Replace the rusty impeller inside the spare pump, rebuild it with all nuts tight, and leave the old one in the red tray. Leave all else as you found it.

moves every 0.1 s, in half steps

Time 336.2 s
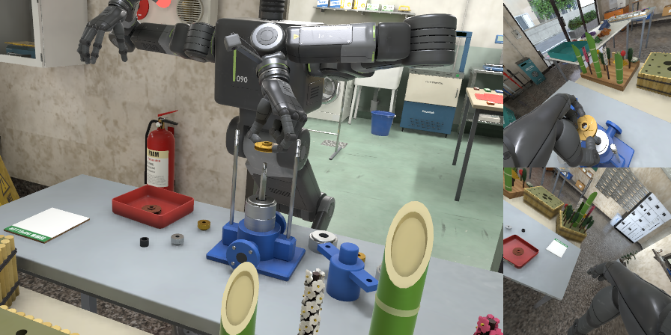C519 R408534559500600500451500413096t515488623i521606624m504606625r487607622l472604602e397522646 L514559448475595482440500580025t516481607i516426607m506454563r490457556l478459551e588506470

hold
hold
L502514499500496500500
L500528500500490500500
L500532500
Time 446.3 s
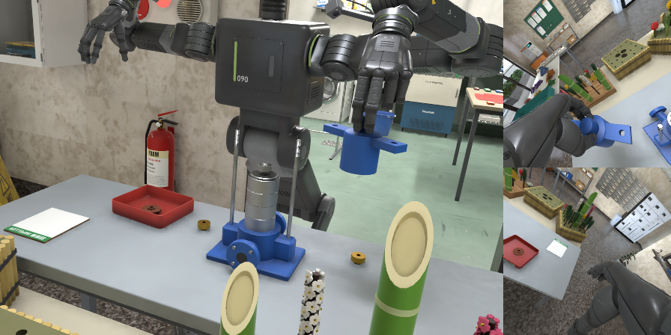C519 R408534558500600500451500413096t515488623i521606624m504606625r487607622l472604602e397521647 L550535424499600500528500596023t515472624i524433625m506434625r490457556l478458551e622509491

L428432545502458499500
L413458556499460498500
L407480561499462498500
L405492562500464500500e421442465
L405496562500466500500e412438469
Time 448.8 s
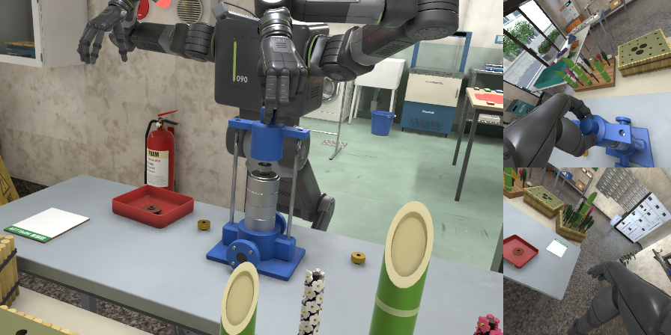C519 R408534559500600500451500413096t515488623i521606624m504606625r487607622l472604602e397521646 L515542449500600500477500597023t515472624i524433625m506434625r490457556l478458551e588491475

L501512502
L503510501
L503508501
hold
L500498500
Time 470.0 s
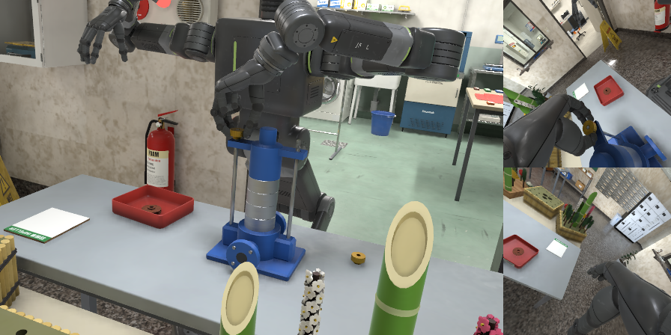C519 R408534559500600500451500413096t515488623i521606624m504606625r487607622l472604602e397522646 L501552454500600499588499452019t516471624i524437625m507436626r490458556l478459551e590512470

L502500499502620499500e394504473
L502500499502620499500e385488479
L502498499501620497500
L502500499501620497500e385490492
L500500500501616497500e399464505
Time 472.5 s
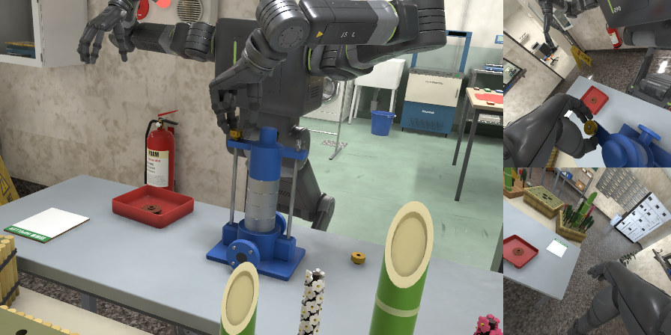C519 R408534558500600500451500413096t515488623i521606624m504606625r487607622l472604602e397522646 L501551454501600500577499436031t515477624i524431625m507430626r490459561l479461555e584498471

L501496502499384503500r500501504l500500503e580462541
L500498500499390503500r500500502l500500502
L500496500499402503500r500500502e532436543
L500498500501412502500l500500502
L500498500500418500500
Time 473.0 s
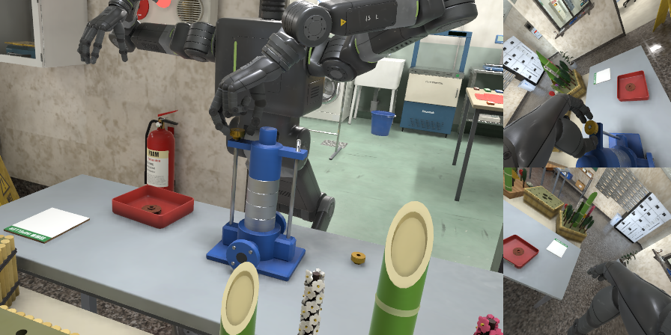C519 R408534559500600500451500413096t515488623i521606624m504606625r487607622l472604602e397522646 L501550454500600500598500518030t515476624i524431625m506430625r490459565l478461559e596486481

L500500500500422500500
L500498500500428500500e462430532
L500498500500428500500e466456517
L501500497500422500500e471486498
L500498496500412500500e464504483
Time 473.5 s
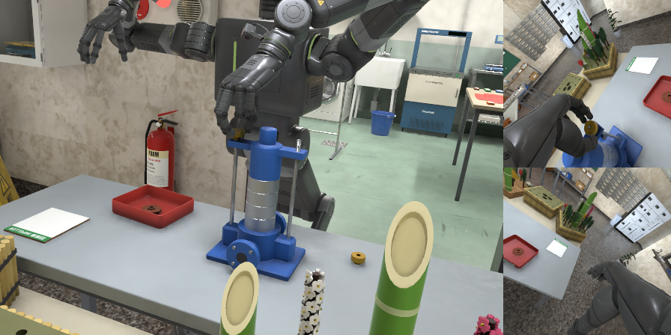C519 R408534559500600500451500413096t515488623i521606624m504606625r487607622l472604602e397522646 L501550454501600500569500572030t515476624i524431625m506430625r490459566l478461560e589472487

L500500496500402500500e453518468
L499500498501392502500e436530458
L499500498500384500500e413522462
L502500499500380500500
L500500500500380500500
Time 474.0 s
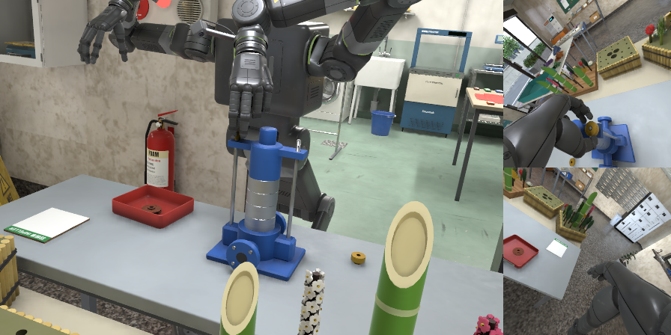C519 R408534559500600500451500413096t515488623i521606624m504606625r487607622l472604602e397522646 L501550454500600500485500599030t515476624i524431625m506430625r490459566l478461560e572476479

L500502500500380500500e389492501
L502502499502378499500
L503502501502378499500e408510504
L503504501502378499500e421516504
L506506499500380500500
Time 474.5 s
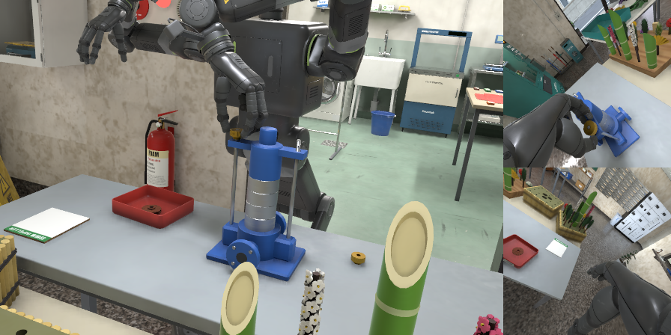C519 R408535559500600500451500413096t515488623i521606624m504606625r487607622l472604602e397522646 L500551454500600500408500540029t515476624i524431625m506432624r490459566l478461560e548476480

L506504499500392500500m500497501
L504502498500434500500m500499501
hold
hold
Lm500501500
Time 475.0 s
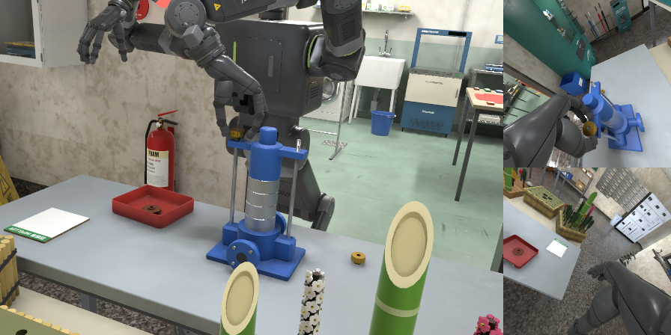C519 R408534558500600500451500413096t515488623i521606624m504606625r487607622l472604602e397522646 L501552454501600500400501491031t515476624i524431625m506430626r490459566l478461560e543481479

hold
hold
Lt500496500i500503500m500504500
Lt500495500i500504500m500506500
L503500501500502500500t500495500
L503500501500506500500t501500500i500504501m500505500
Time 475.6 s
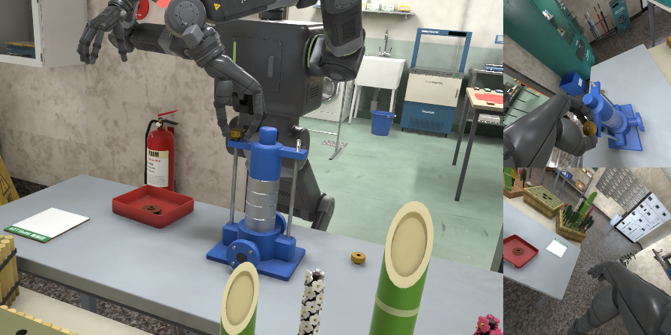C519 R408534559500600500451500413096t515488623i521606624m504606625r487607622l472604602e397522646 L501552454500600500400500491024t515474625i524434625m506435626r490459566l478461560e543481479

L503498501500522500500i500504500e505488507
L504498500501544502500t500494499i499501500m500503499
L502498499501576502500t500484496i499504498m500505497r500500498l501500498
L502500499500600500500t500481495i499504498m500506497r500500497e541472508
L502498499500614500500t500484495i499505498l501499497
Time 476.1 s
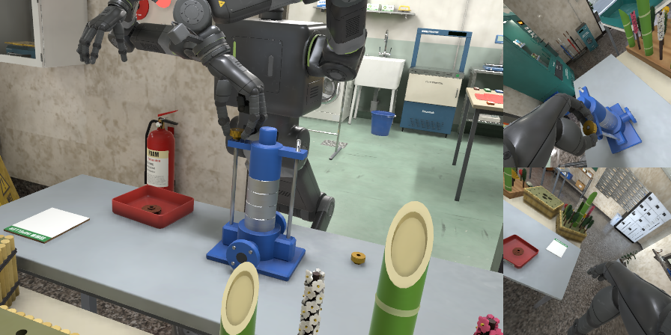C519 R408534559500600500451500413096t515488623i521606624m504606625r487607622l472604602e397522646 L500552454500600500407500537020t515472624i524436625m506437625r490459564l479461558e548477480

L504498498500618500500t500483495i499507498m500507497r500500497l501500497
L504498498500618500500t500481495i499509498m500508497r500500497e597506488
L504498498498618501500t501479493i499510497m500510496l500500498
L503498497501618502500t501478493r500500497l500500498
L501498497501618502500l500500498e617530496
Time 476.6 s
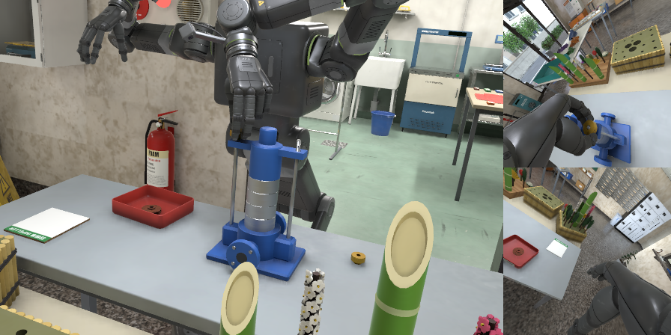C519 R408534559500600500451500413096t515488623i521606624m504606625r487607622l472604602e397522646 L501552454500600500481500598019t516471624i524437625m507438625r491460560l479460555e571478478

L502498499501618502500r499499497l500499498
L502498499501616502500e610546506
L502498499501610502500
L502498499501602502500t500479493r500499498l500499498
L502498499501594502500
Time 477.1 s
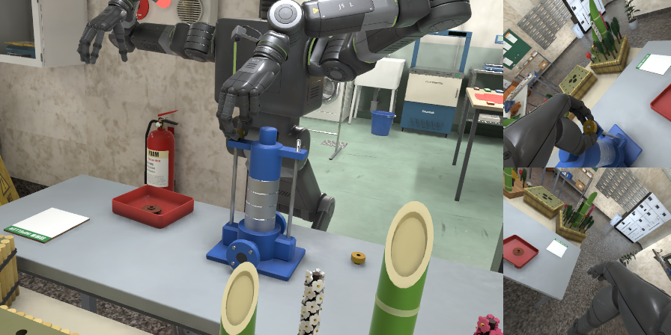C519 R408534558500600500451500413096t515488623i521606624m504606625r487607622l472604602e397522646 L501552454501600500569499573019t516470624i524436625m507437625r490459557l478459552e595489479

L499498498501590502500
L499498498501588502500e521570484
L500498500501590502500t500481494i498509497r500499500e507586475
L502498499501594502500t500483495i498508498m499509497e489590470
Re499500498 L502498499502598499500t500486496i499507498m499508497e466576467
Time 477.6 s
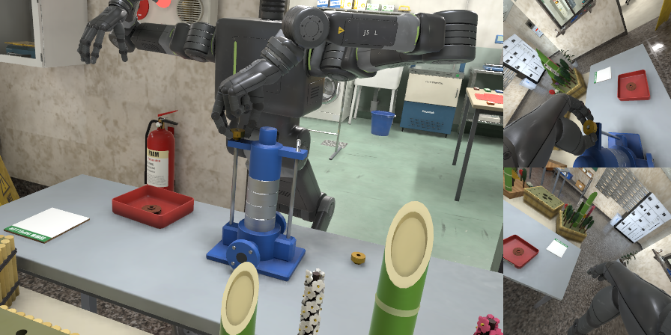C519 R408534559500600500451500413096t515488623i521606624m504606625r487607622l472604602e397522646 L501552454500600500600500505019t515471624i524436625m506437625r490458556l478459551e599506475

L502498499502608499500t500485496
L502500499500614500500t500486496
L502498499501618502500t500485496
L503498501500620500500t500486496e394502473
L503500501500620500500e388490480
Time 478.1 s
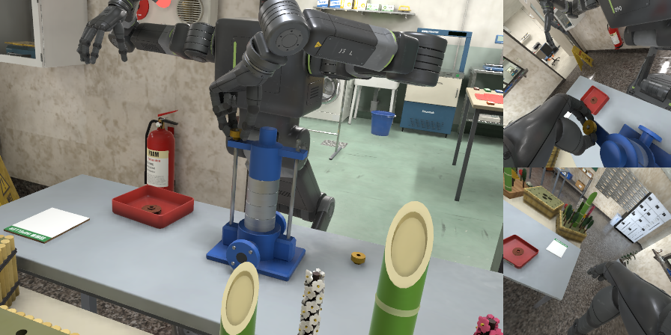C519 R408534559500600500451500413096t515488623i521606624m504606625r487607622l472604602e397522646 L501552454500600500570500429019t515471624i524436625m506437625r490457556l478459551e580514467

L503498501498620501500
L503498501500620500500e394484497
L503500501500616500500e401460504
Re499500498 L503498501499608498500t500483495i498508498e414420518
L504498500497598499500t500481494i498509497m500509496e429406527
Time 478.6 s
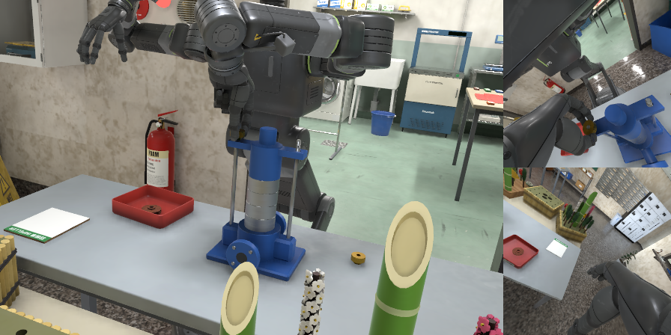C519 R408534558500600500451500413096t515488623i521606624m504606625r487607622l472604602e397522646 L500552454500600501471501404019t515471624i524436625m506438625r490457556l478459551e556506467

L504498500497568499500t500479493i498510497m500510496e452426526
L504498500500534500500t500481494i499509497
Lt500485495i499507498m500507497
hold
hold
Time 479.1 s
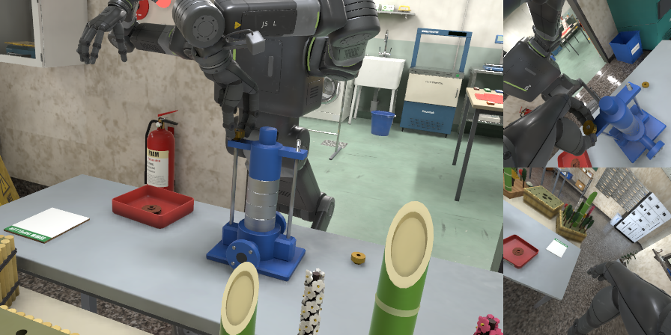C519 R408534558500600500451500413096t515488623i521606624m504606625r487607622l472604602e397522646 L500552454500600501443500418019t514471624i524436625m506437625r490457556l478459551e550497470

L503498501500496500500t500491498i500504499m500504498
L503496501500494500500t500498500i500501500m500501500
L504496500500484500500t500501500i500499500m500499500
L503496501498470501500t500501500i500498500m500499500
L502496499498436501500t500501500i500497500m500498500e533496496
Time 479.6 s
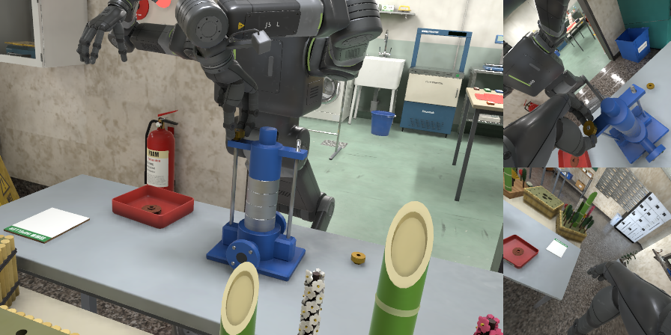C519 R408534558500600500451500413096t515488623i521606624m504606625r487607622l472604602e397522646 L500552454500600500452500412023t514474625i524435625m506436625r490457556l478459551e551497469

L502494499500404500500t501502500i500497500m500497500
L504494498500384500500t501504500i500497500m500496500
L504496500501380502500t501503500e609518493
L503496501501380502500m500497500r500501502l500501501
L503496501501378502500i500499500r500503503l501503503
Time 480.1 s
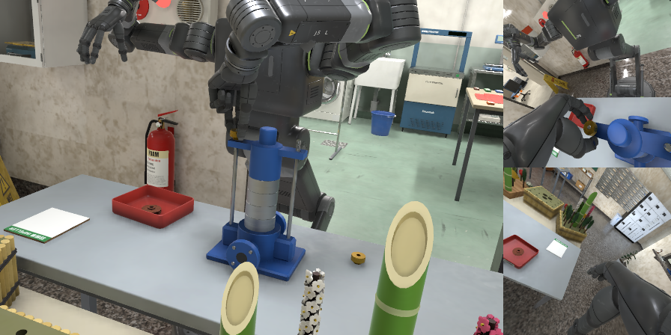C519 R408534558500600500451500413096t515488623i521606624m504606625r487607622l472604602e397522646 L501551454501600500539500408030t515477625i524432625m506432625r490458556l478459551e572499469

L503496501498378501500t500499500r500502506l500502505
L502496499499380503500r500501504e608482535
L500496500499382503500r500500503l500500502
L500498500499388503500r500500502l501500502e567456543
L499498503499398503500r500500502
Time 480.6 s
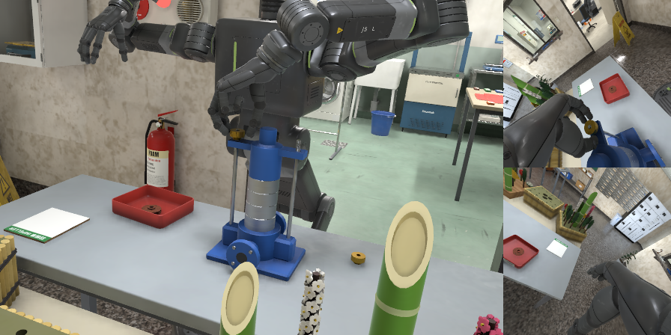C519 R408534559500600500451500413096t515488623i521606624m504606625r487607622l472604602e397522646 L501551454501600500599499483030t515476625i524431625m506430626r490460562l478461556e594494476

L501498502501408502500r500500502e516430541
L500498500501416502500r500500502l500500502
L499496498500422500500r500500502
L500498500500428500500r500500502e462422537
L500500500500430500500l500500501e462444523
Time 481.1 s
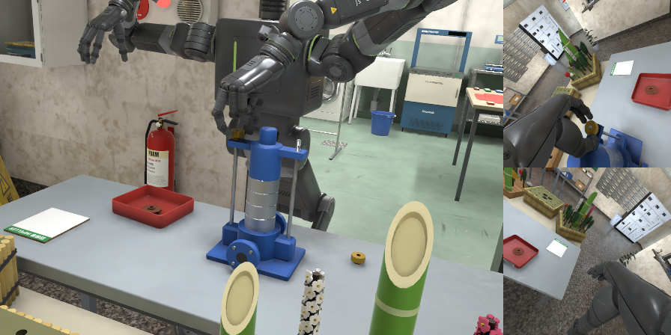C519 R408534559500600500451500413096t515488623i521606624m504606625r487607622l472604602e397522646 L501551454500600500586500551030t515476625i524431625m506430626r490460565l479461559e592475486

L500500500500426500500e468476506
L501498497500416500500e466498487
L500500496500406500500e457516471
L500498496501396502500e441526461
L499500498500386500500e420528459
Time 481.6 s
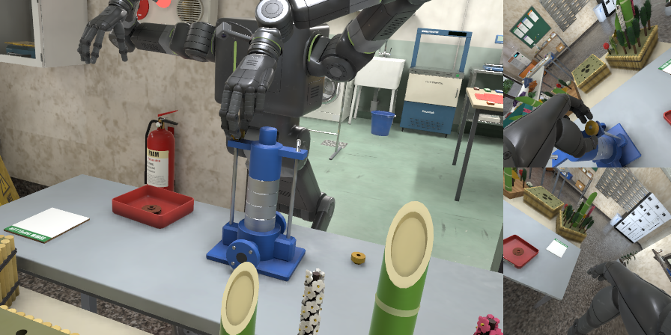C519 R408534559500600500451500413096t515488623i521606624m504606625r487607622l472604602e397522646 L501551454500600500531500595030t515476625i524431625m506430626r490460566l478461559e583474483

L499500498500380500500
L500502500500378500500
L500500500500378500500
L503502501500378500500e393500501
L503502501502378499500
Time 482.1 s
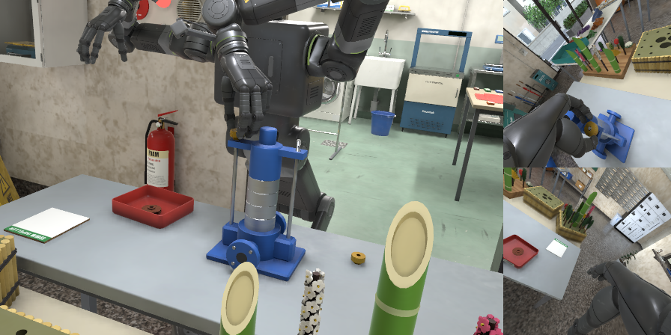C519 R408534559500600500451500413096t515488623i521606624m504606625r487607622l472604602e397522646 L501551454500600500436500577030t515476625i524431625m506430626r490460566l478461559e558476479

L502502499502378499500e416510507
L504506500502378499500m500498500
L506506499500384500500
L504504500500420500500
hold
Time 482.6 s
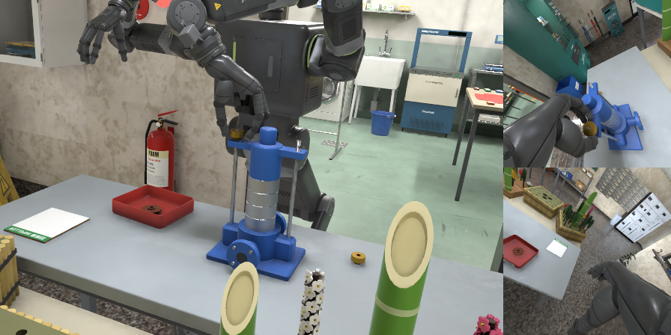C519 R408534558500600500451500413096t515488623i521606624m504606625r487607622l472604602e397522646 L501552454501600500400501494031t515476625i524431625m506430625r490460566l478461559e544481479

L501498502501492502500
hold
L502498499
L502500499500502500500t500494500i500504500m500505500e495494504
hold
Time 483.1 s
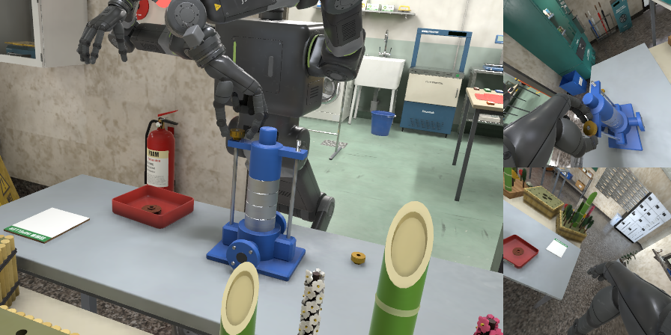C519 R408534559500600500451500413096t515488623i521606624m504606625r487607622l472604602e397522646 L501552454500600500400500490029t515475625i524431625m506431625r490460566l478461559e543481478

L502498499500502500500t500494500i500504500m500505500
L504500498500504500500t500500499i500504500m500505500
L504500498500514500500t500496499i499501500m500501500
L504500498500530500500t501487497i499504499m500504498r500500498l501499498
L502498499500554500500t502478494i499507498m499507497r500500497
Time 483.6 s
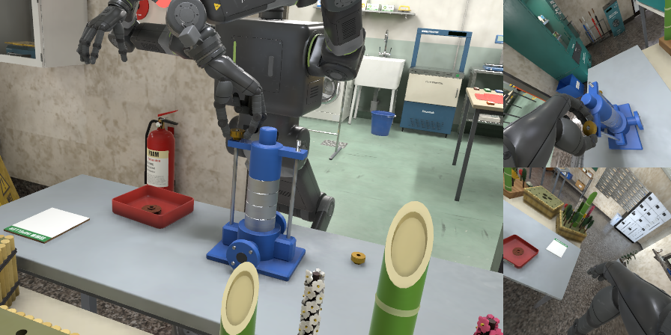C519 R408534559500600500451500413096t515488623i521606624m504606625r487607622l472604602e397522646 L501552454500600500400500500021t515472625i524435625m506436625r490460566l479461559e544480479

L504498498500584500500t502477492i499509497m499509496l501499497
L504498498500608500500t502477492i499510497m500510496r500500497e552470508
L505498498501618502500r500500497l500500498
L505498498500620500500l500500498
L505500496501620502500t500479493r500500497l500500498e602510488
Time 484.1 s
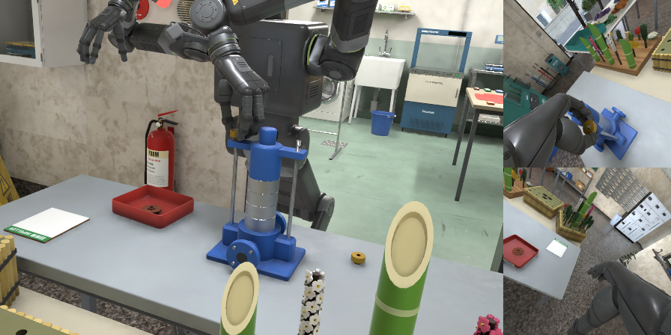C519 R408534559500600500451500413096t515488623i521606624m504606625r487607622l472604602e397522646 L500552454500600501434500575018t516470624i524437625m506437625r490460561l479460555e557475480

L503498497498620501500
L503498497499620503500t500478493r500500497l500499498
L501498497500620500500
L501498497500620500500e617544503
L501498497500616500500r499499499l500499498
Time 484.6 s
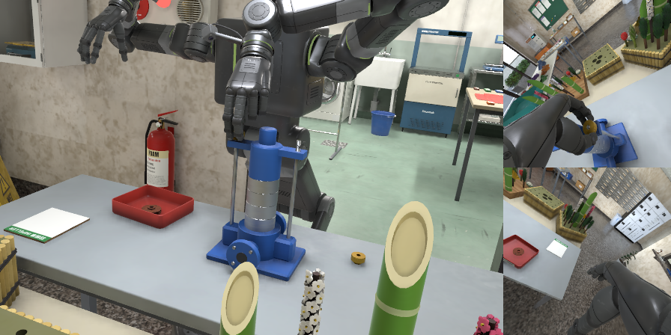C519 R408534559500600500451500413096t515488623i521606624m504606625r487607622l472604602e397522646 L500552454501600501528499596018t516470624i524437625m506437625r491460558l479459553e584483478

L502498499499608503500
L501498497499598503500e568548505
L501498497501594502500t499479492r500499499
L501498497501590502500e531560491
L499498498501590502500e517582479
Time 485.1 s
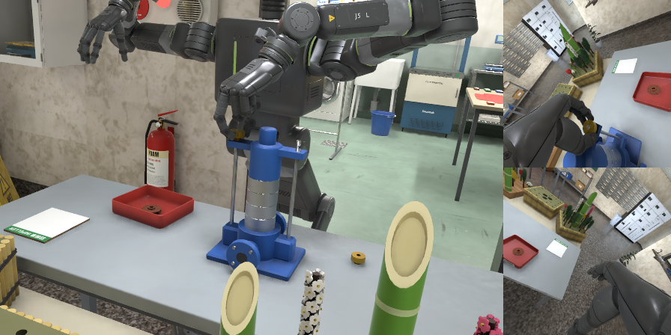C519 R408534559500600500451500413096t515488623i521606624m504606625r487607622l472604602e397522646 L501552454501600500590499543018t515470624i525437625m506436625r490459557l478458551e599495478

L501498497501592502500t500479493r500498499e499592472
L501498497501594502500e480584470
L501498497500600500500
L500500500500610500500
L500498500500618500500
